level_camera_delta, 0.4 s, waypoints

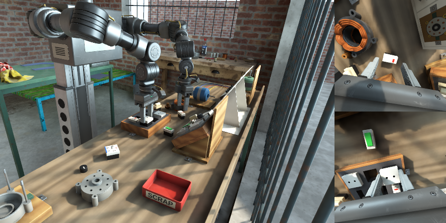R -69 385 820, 0 100 0, -48 0 -88, 45. L 103 387 997, 0 100 0, 40 0 -91, 62. Base. Camera 457, 2 39 92, 100 -6 0

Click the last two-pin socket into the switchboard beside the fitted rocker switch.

R500510500500500500487 L500500500 B500500500
